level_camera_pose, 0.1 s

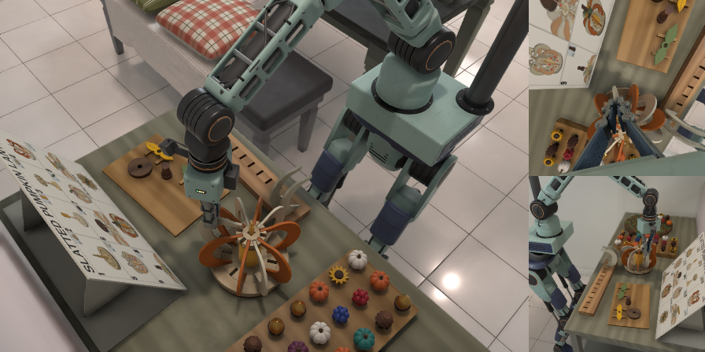R -60 787 502, 0 100 0, 21 0 98, 4. Base. Camera 939, 4 79 61, 100 -6 0
R485697376500600500521500598004 B500500500

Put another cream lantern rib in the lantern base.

R485697376500600500521500598000
